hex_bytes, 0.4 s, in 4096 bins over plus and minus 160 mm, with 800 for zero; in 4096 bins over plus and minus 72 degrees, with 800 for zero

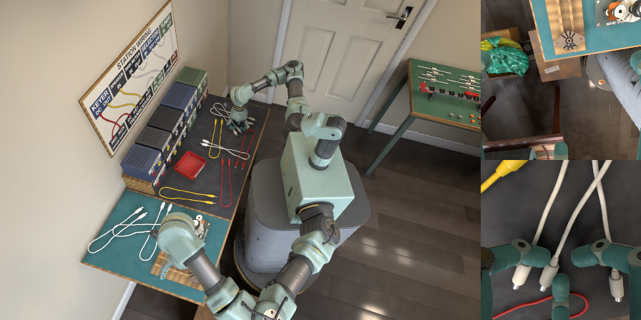R 50 1184 1013, 0 100 0, 92 0 40, 24, tips 0 -20 132, 17 10 132, -17 10 132. L -112 880 226, 0 100 0, -6 0 100, 142, tips 0 82 147, 71 -41 147, -71 -41 147. Base. Camera 1190, 4 83 56, 100 -5 0

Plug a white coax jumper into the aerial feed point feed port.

803803806800800800D44800800800800800800800800800800800800800800800000800800800800800800800800800800800800
